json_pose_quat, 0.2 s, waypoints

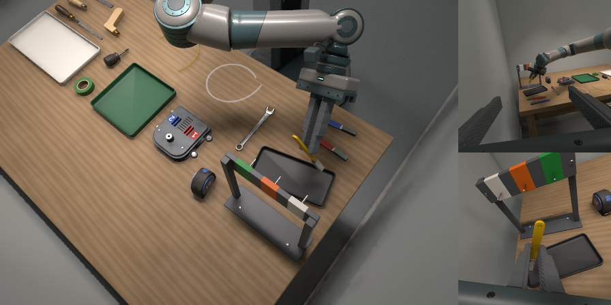R 588 -569 1001, 39 -66 -64, -88 -8 -46, 15. L 517 103 1178, 5 -99 -12, -100 -6 3, 128. Camera 798 -858 1711, -40 18 -90, 62 78 -12
{"right": {"position": [0.588, -0.569, 1.001], "rotation": [0.085, 0.607, -0.671, 0.418], "gripper": 0.015}, "left": {"position": [0.517, 0.103, 1.178], "rotation": [0.462, 0.552, -0.508, 0.474], "gripper": 0.128}}

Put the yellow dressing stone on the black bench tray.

{"right": {"position": [0.583, -0.560, 0.997], "rotation": [-0.004, 0.570, -0.712, 0.410], "gripper": 0.000}, "left": {"rotation": [0.462, 0.551, -0.508, 0.474]}}
